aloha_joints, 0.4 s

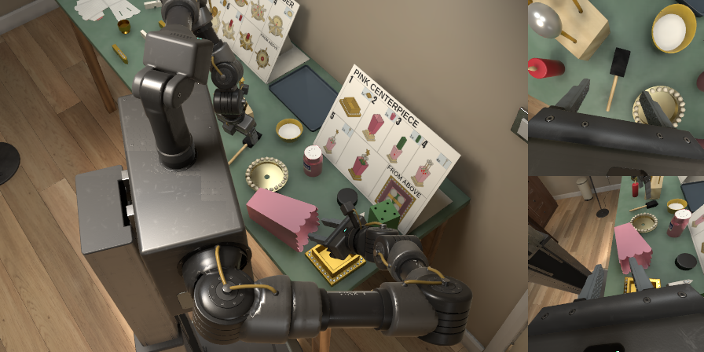R joints 79 14 -125 100 -13 22 -130, 335 50 211, -48 67 -57, 81 58 0, 45. L joints 55 80 -121 121 -26 -48 -28, 224 504 94, 14 21 -97, 65 -75 -7, 87. Torso joints 926. Base. Camera 91 -679 1565, 9 56 -82, 97 -24 -6
[0.956, 1.389, -2.108, 2.117, -0.459, -0.842, -0.495, 0.79, 1.385, 0.250, -2.186, 1.744, -0.224, 0.379, -2.265, 0.41, 0.926, 0.000, 0.000, 0.000]

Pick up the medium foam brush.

[0.762, 1.272, -2.147, 1.898, -0.056, -0.730, -0.704, 0.22, 1.385, 0.251, -2.187, 1.745, -0.224, 0.380, -2.266, 0.41, 0.926, 0.000, 0.000, 0.000]
